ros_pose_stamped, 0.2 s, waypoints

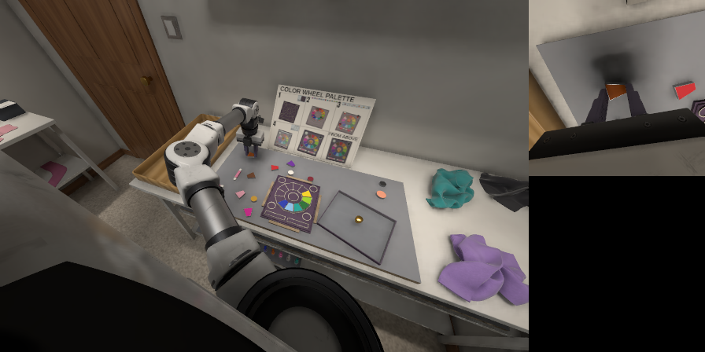R 767 377 809, 0 1 -100, 17 -98 -1, 32. Base. Camera 240 36 1361, 59 30 -75, 46 -89 0
pose: {position: {x: 0.7667, y: 0.3775, z: 0.8086}, orientation: {x: -0.996, y: -0.088, z: -0.001, w: 0.003}}
gripper: {position: 0.0320}
base: {forward: 0.0000, left: 0.0000, turn_left: 0.000}

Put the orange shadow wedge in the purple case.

pose: {position: {x: 0.7616, y: 0.3568, z: 0.8286}, orientation: {x: -1.000, y: -0.009, z: -0.001, w: 0.003}}
gripper: {position: 0.0261}
